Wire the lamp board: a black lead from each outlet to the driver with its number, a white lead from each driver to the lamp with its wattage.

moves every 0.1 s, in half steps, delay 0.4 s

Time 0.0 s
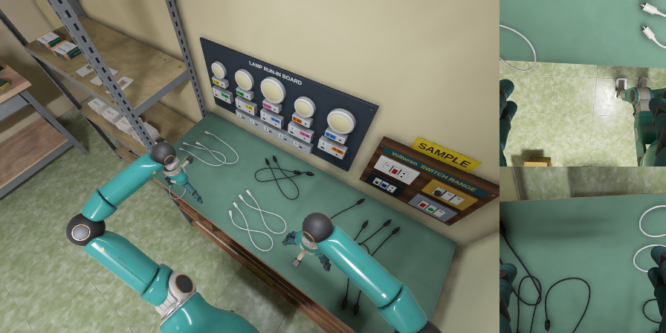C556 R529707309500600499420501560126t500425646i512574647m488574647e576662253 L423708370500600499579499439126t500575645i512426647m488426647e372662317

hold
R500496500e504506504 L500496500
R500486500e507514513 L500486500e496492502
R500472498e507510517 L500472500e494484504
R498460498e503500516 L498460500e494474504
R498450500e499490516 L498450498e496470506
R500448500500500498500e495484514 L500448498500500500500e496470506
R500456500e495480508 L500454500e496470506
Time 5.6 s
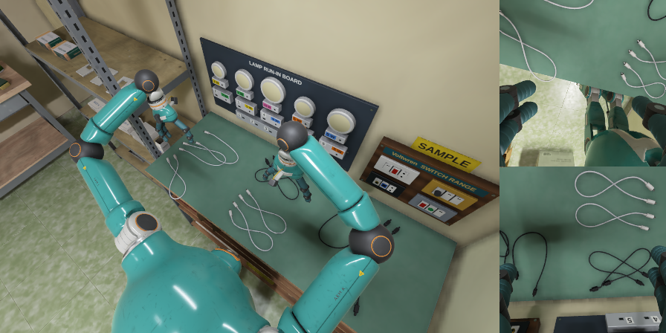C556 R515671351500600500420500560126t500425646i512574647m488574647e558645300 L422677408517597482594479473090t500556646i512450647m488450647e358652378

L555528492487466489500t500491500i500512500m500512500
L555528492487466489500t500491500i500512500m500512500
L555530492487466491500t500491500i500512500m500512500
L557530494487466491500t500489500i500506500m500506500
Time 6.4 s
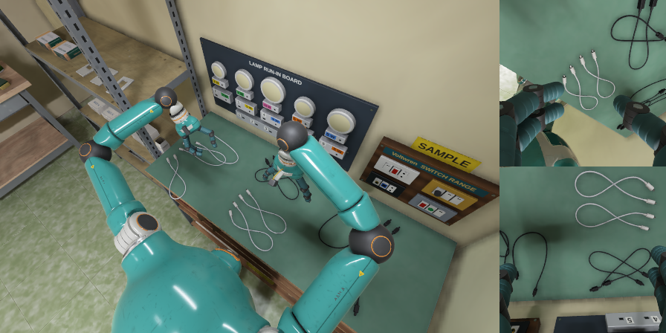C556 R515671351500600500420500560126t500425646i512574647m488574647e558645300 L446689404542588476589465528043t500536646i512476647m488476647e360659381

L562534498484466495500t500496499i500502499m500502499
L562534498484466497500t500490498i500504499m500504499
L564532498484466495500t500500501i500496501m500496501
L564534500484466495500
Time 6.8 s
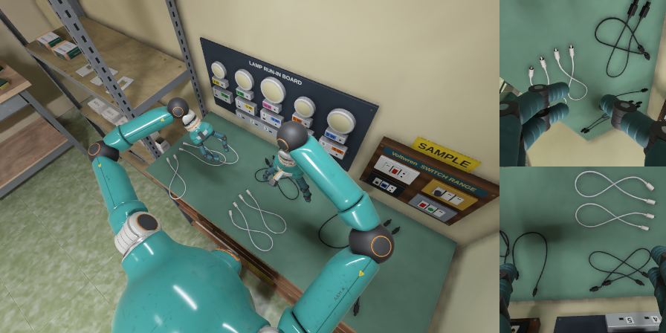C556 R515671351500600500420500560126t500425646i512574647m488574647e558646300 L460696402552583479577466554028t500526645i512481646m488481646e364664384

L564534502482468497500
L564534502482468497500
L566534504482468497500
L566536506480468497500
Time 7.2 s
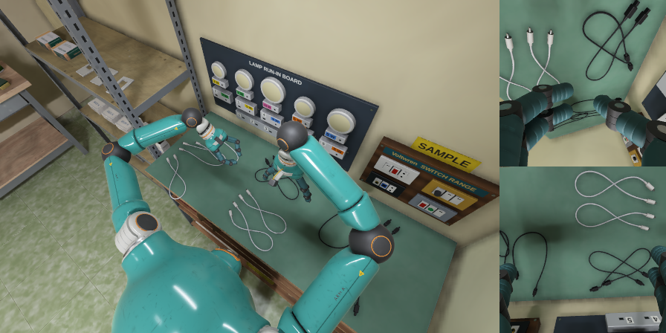C556 R515671351500600500420500560126t500425646i512574647m488574647e558646300 L474704402559579483560472575023t500521645i512481646m488481646e370671389

L564534506480468497500
L564536508480468497500
L563536510480468497500
L561536512478470495500
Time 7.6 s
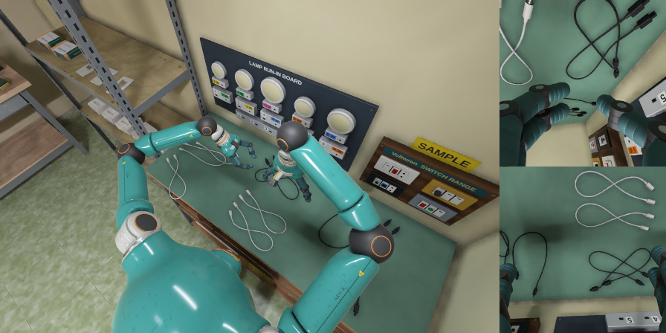C556 R515671351500600500420500560126t500425646i512574647m488574647e558646300 L489711403564576486539484591026t500522645i512480647m488480647e380679392

L561534512478470495500
L561536514478470495500
L559534514478470495500
L555536516476470492500
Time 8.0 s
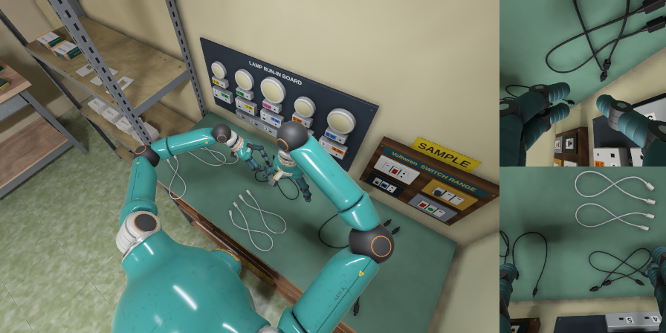C556 R515671351500600500420500560126t500425646i512574647m488574647e558646300 L503719405569572489516499599026t500522645i512480647m488480647e391686394

L553534520478470493500
L549536521478472493500
L547534521479472491500
L537532521482476493500
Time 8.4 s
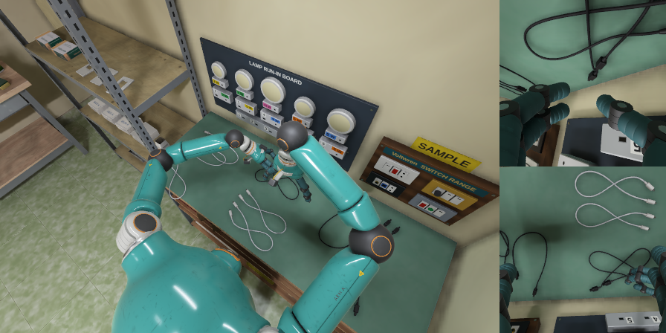C556 R515671351500600500420500560126t500425646i512574647m488574647e558646300 L517727408574567493494517598026t500522645i512480647m488480647e401693394

L525524518488484495500
L513514511494492498500
hold
hold
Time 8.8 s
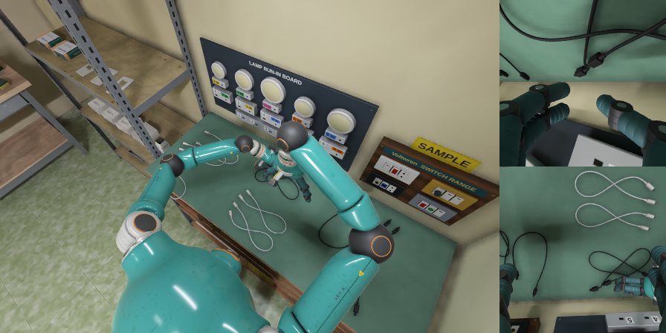C556 R515671351500600500420500560126t500425646i512574647m488574647e558646300 L527734413578563498476533591026t500522645i512480647m488480647e410699392

hold
L512516501
L524532500t500497500i500502500m500502500
L526540500t500496499i500504499m500504499
L522540501500498498500t500497500i500503500m500503500
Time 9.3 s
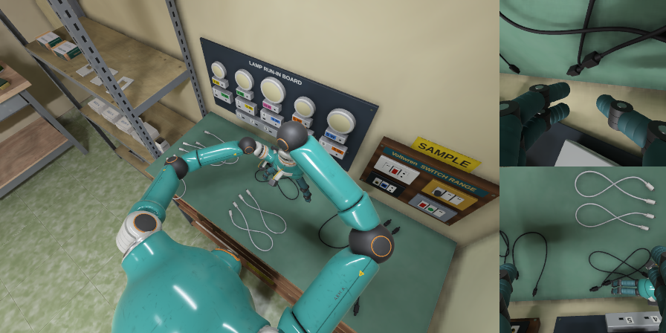C556 R515671351500600500420500560126t500425646i512574647m488574647e558646300 L529736414579562499473535590026t500522645i512480647m488480647e411701392

L514536499t500497499i500503499m500503499
L506528498t500491497i500507498m500507498
L504520500t500499500i500501500m500501500
L502514500t500495499i500504499m500504499
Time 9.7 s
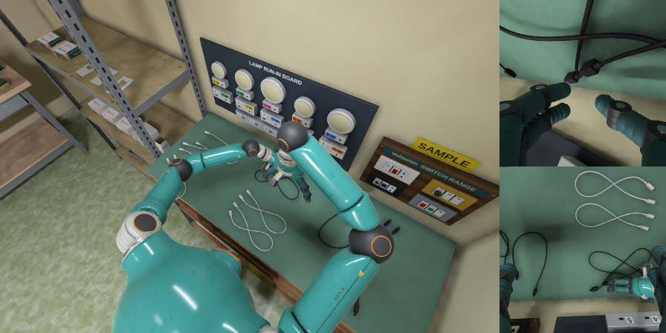C556 R515671351500600500420500560126t500425646i512574647m488574647e558646300 L533743415579562499473536590021t500519645i512482646m488482646e417705389

L500508500t500505502i500497501m500497501
Lt500505502i500497501m500497501
hold
Lt500502501
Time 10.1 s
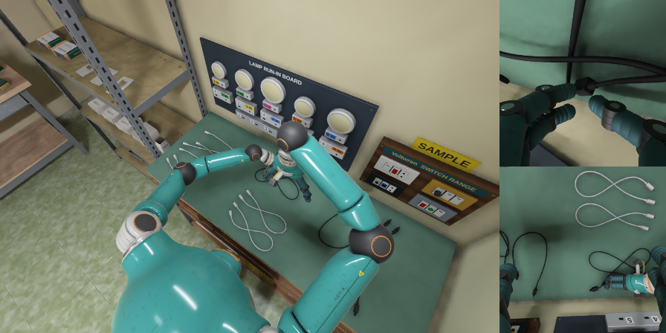C556 R515671351500600500420500560126t500425646i512574647m488574647e558646300 L535748414579561500473536589012t500515644i512486645m488486645e419707388

Lt500500501
Lt500499500
hold
L500502502t500495498i500503499m500503499
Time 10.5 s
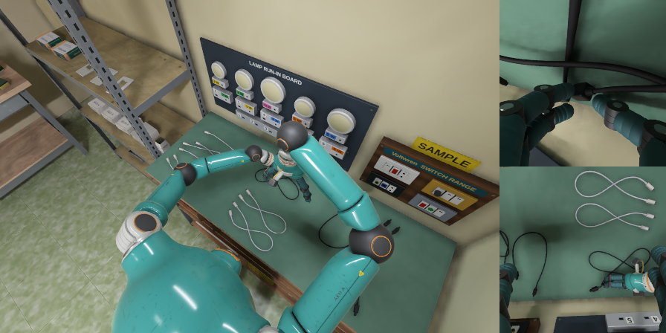C556 R515671351500600500420500560126t500425646i512574647m488574647e558646300 L535749414579561500473536589018t500519645i512484646m488483646e419707388

L500504502t500492497i500506498m500506498
L500504502t500488495i500509497m500509497
L500502500t500500501i500499501m500503501
Lt500505502i500497501
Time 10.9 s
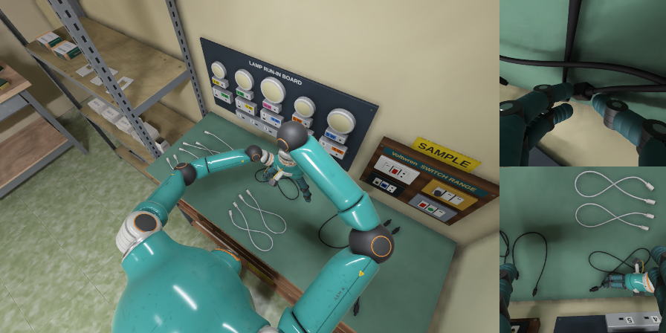C556 R515671351500600500420500560126t500425646i512574647m488574647e558646300 L535749415579561500473536589018t500518646i512483646m488483646e419707388

Lm500501502
Lm500503501
Lm500505500
Lm500505500
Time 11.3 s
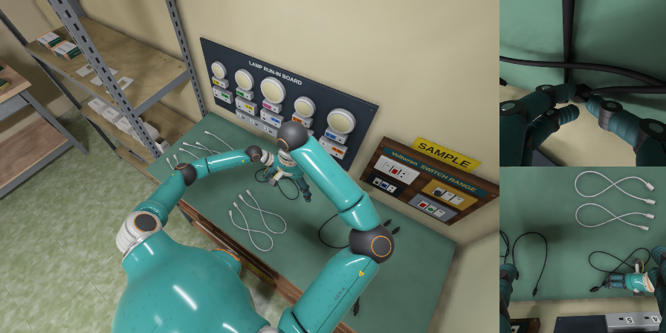C556 R515671351500600500420500560126t500425646i512574647m488574647e558646300 L535750415579561500473536589008t500513644i512485646m488489645e419707388

Lm500505500
Lm500505500
Lm500505500
Lt500496499i500504499m500504498
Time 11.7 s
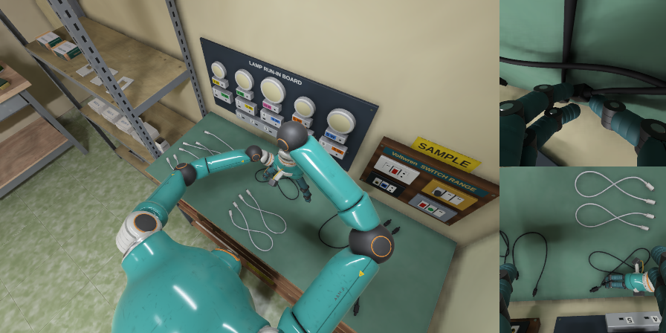C556 R515671351500600500420500560126t500425646i512574647m488574647e558646300 L535750415579561500473536589010t500515645i512483646m488492647e419707388

Lt500490496i500509497m500507496
Lt500484493i500513495m500511493
Lt500491496i500508497m500505497
Lt500496498i500506498m500502499
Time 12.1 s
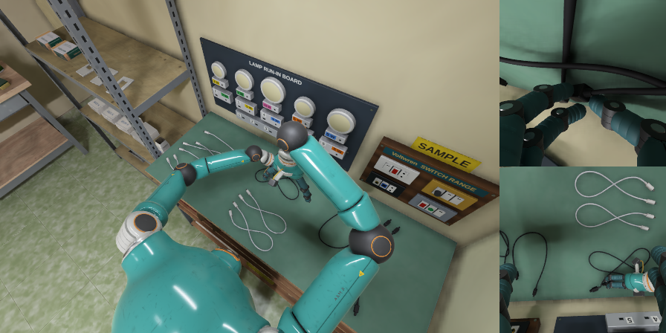C556 R515671351500600500420500560126t500425646i512574647m488574647e558646300 L535750415579561500473536589007t500515645i512483646m488498647e419707388

Lt500496499
L500500500i500507498
Lt500494498
Li500508498m500503499
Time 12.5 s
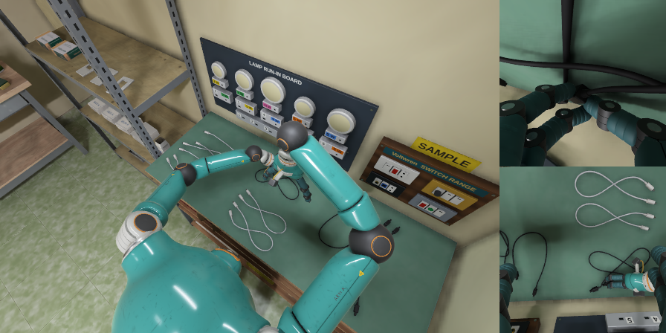C556 R515671351500600500420500560126t500425646i512574647m488574647e558646300 L535750415579561500473536589000t500510643i512485646m488502644e419707388

Lt500493497
L498500500t500491496i500510496m500506497
L492496495t500489495i500512495m500507496
L482494493t500489495m500507496
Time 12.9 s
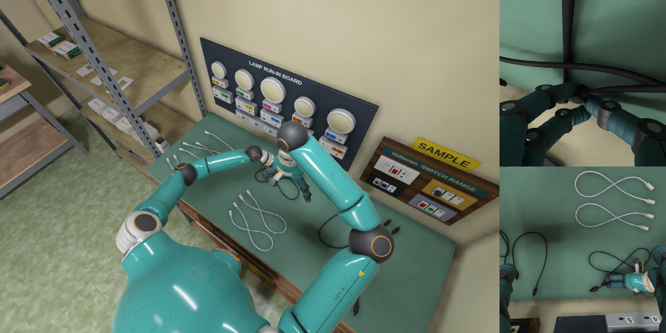C556 R515671351500600500420500560126t500425646i512574647m488574647e558646300 L535750415579561500473536589000t500510644i512485646m488502644e419707388

L468500500496502504500t500488495m500507497
L453508509488504505500i500513495
L439500520480506507500t500488494m500508496
L428484529474508506500t500487494i500514495m500509496
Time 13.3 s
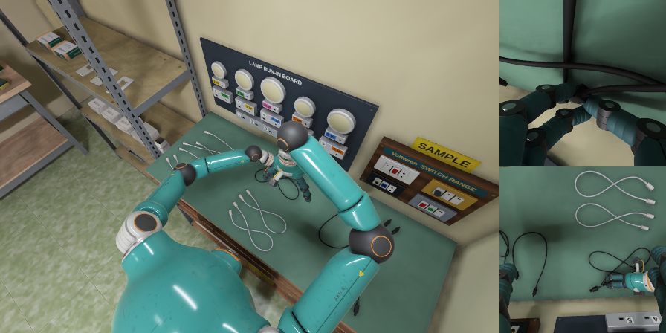C556 R515671351500600500420500560126t500425646i512574647m488574647e558646300 L534749414579561500473536589000t500509643i512485646m488502644e416707388

L436448524472508504500i500515494m500509495
L453416513474506502500t500486493
L470398506478506501500t500485492i500516493m500510494
L480398501480504499500t500483491i500518493m500511494
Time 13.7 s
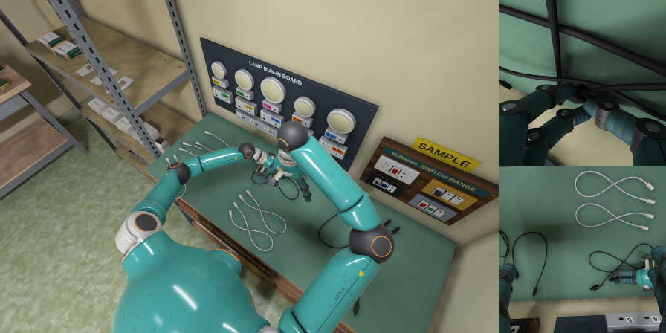C556 R515671351500600500420500560126t500425646i512574647m488574647e558646300 L522749417576564490474544586000t500509643i512485646m488503644e410705390

L486396497482502497500
L488394495484502497500
L492394493484500497500i500518492
L495396492484500497500m500511494
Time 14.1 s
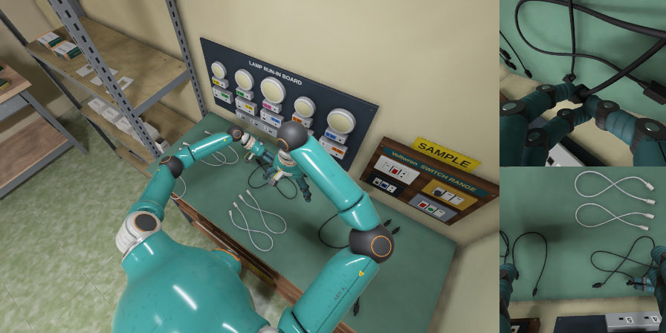C556 R515671351500600500420500560126t500425646i512574647m488574647e558646300 L512731419575561475477559577000t500508643i512485646m488503644e406697393

L495396492486500497500
L494396494486498495500
L495396492484498495500
L495394492484498495500
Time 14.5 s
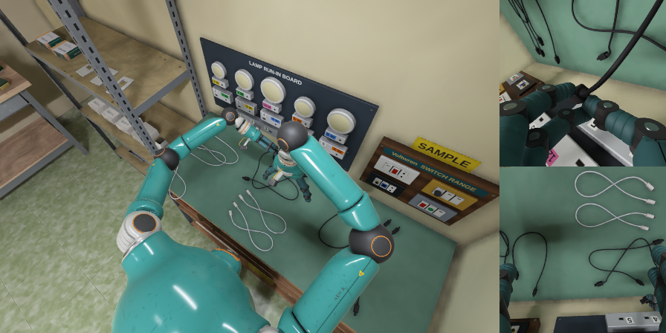C556 R515671351500600500420500560126t500425646i512574647m488574647e558646300 L510707418576556467479569569000t500508643i512486647m488504644e405687396

L495396492486496495500
L495396492484494493500
L492396493482494493500
L490394493482492493500
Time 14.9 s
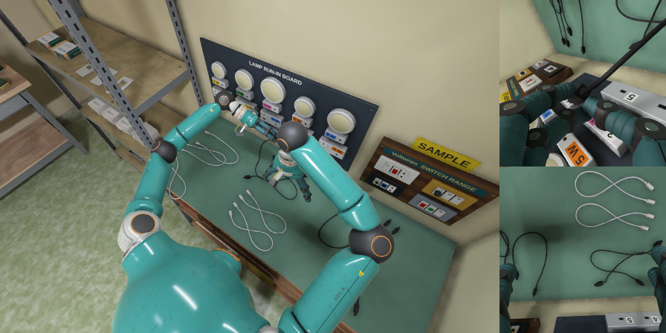C556 R515671351500600500420500560126t500425646i512574647m488574647e558646300 L509684416578550462481577561000t500508643i512486647m488504644e406678397

L488394495482490493500
L484398497481488491500
L480402503477486490500
L476410506477484490500
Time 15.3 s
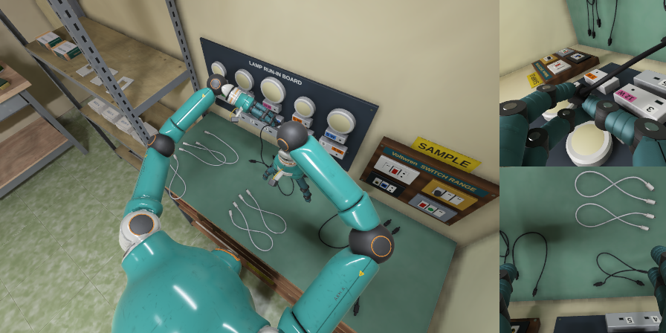C556 R515671351500600500420500560126t500425646i512574647m488574647e558646300 L507660414582541460482584550000t500508643i512486647m488504644e406669398

L484446505484488493500
L496484500494496498500
L500500500
hold
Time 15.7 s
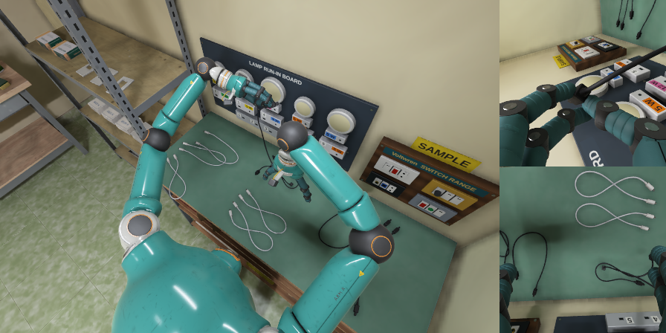C556 R515671351500600500420500560126t500425646i512574647m488574647e558646300 L503638414588530463483592534000t500508643i512486647m488504644e404662397

L500500500
hold
hold
hold
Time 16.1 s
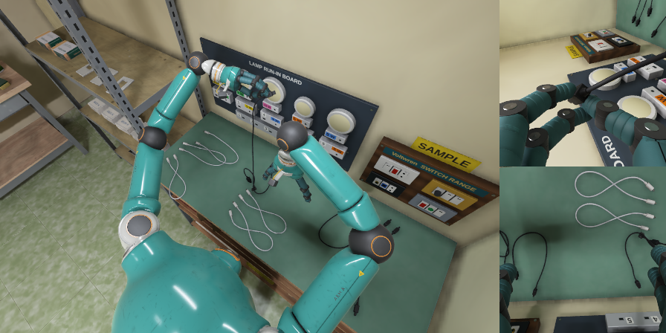C556 R515671351500600500420500560126t500425646i512574647m488574647e558646300 L502633415590527464484594529000t500508643i512486647m488504644e403661397

hold
hold
hold
hold
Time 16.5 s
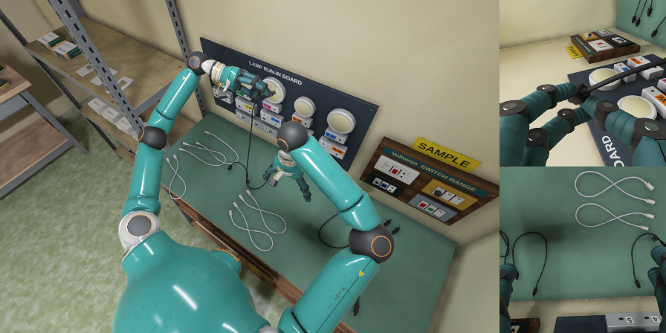C556 R515671351500600500420500560126t500425646i512574647m488574647e558646300 L502633415590527464484594530000t500508643i512486647m488504644e403661397

hold
hold
hold
hold
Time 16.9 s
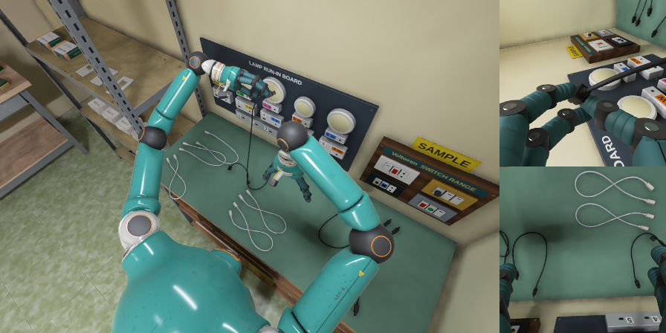C556 R515671351500600500420500560126t500425646i512574647m488574647e558646300 L502633415590527464484594530000t500508643i512486647m488504644e403661397

hold
hold
L506482498
L510460497
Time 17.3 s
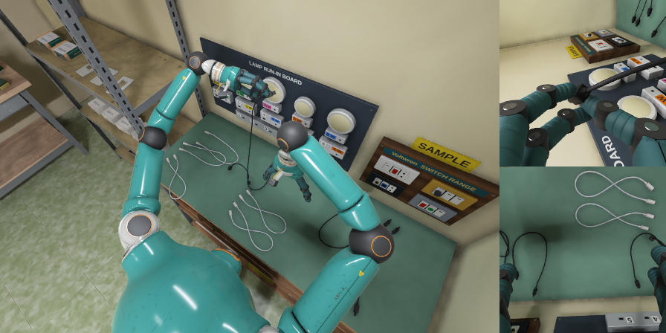C556 R515671351500600500420500560126t500425646i512574647m488574647e558646300 L502633415590527464484594530000t500508643i512486647m488504644e403661397

L517444493
L521436491
L520430493
L520430493
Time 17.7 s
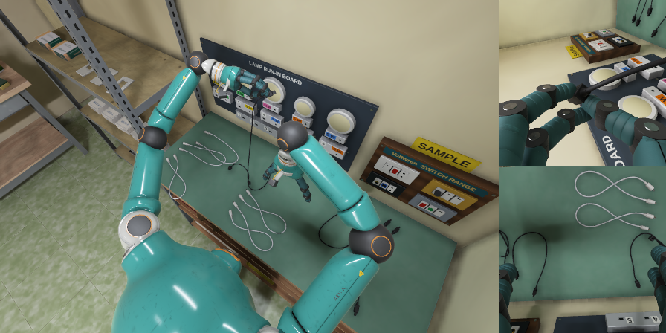C556 R515671351500600500420500560126t500425646i512574647m488574647e558646300 L503630415590527464484594530000t500508643i512486647m488504644e405659397

L519442493
L512456495
L506476498
L502492500
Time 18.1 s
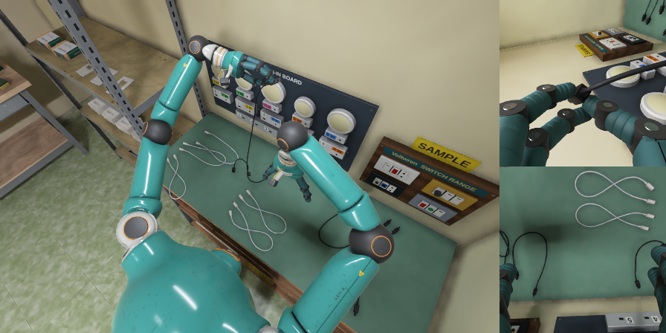C556 R515671351500600500420500560126t500425646i512574647m488574647e558645300 L507616413589527464484594530000t500508643i512486647m488504644e415647395

hold
hold
hold
hold
